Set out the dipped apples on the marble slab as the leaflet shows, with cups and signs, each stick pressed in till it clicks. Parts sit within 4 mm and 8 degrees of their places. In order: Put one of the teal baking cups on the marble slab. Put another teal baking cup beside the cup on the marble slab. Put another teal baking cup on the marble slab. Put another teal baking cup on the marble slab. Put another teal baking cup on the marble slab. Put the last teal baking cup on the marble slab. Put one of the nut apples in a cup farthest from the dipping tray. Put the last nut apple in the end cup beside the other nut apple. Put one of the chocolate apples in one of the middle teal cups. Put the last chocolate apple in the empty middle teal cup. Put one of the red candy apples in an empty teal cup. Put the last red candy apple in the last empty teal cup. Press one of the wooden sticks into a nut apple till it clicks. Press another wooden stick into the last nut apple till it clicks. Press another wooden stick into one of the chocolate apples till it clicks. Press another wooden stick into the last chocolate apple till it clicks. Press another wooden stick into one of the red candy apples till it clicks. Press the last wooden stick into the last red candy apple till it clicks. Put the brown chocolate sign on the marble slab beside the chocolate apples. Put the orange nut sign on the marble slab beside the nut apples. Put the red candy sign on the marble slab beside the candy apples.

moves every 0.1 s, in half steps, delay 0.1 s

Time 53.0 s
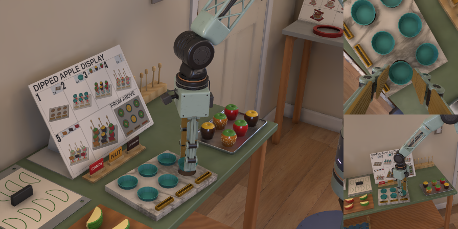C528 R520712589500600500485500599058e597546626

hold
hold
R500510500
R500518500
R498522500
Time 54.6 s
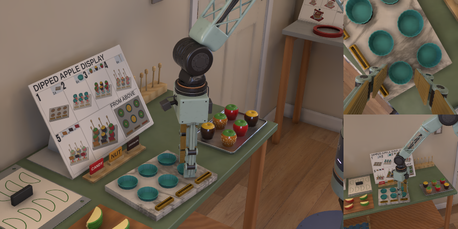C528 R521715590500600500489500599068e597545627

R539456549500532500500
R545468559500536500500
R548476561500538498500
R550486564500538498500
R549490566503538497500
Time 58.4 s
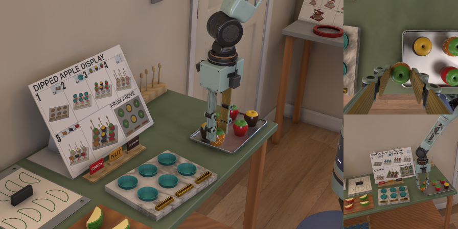C528 R540709622502600501566498575050e609532644

R415492431
R415492431
R415492429
R415492429
R415492429
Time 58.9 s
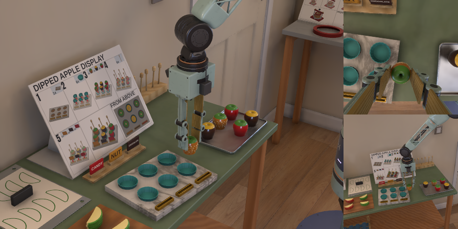C528 R518707604502600501566498575049e597542635

R415492431
R413492430
R413492430
R415492429
R415494429
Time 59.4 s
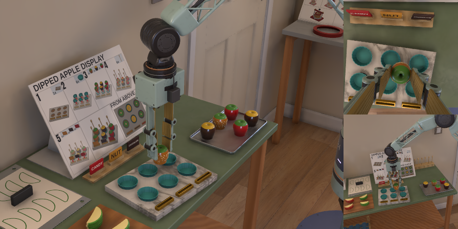C528 R495704585502600501566498575049e585557625

R417500431
R422506436
R441516451
R462522469
R481516486
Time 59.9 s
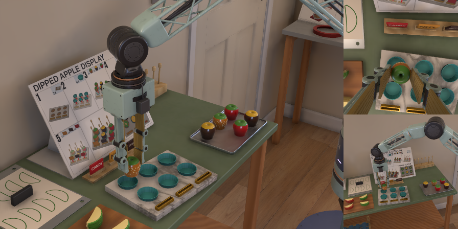C528 R478706571502600501566498575049e574573616

R493506496
hold
hold
R500508500
R500520500
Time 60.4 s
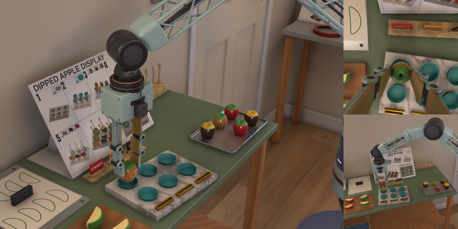C528 R477707570500600500566500575049e574573616

R500528500
R500524500
R500518500
R500514500500500500513
hold
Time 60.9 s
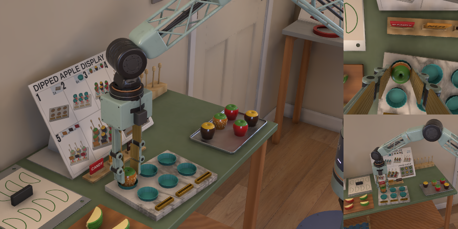C528 R477713570500600500566500575049e572576615

hold
hold
hold
hold
R500472500
R502442502
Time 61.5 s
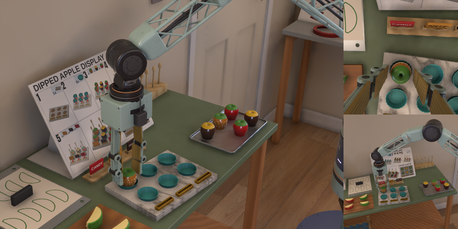C528 R477713570500600500566499575063e573575616

R510416512
R519416525
R539440549
R556474571
R566500584
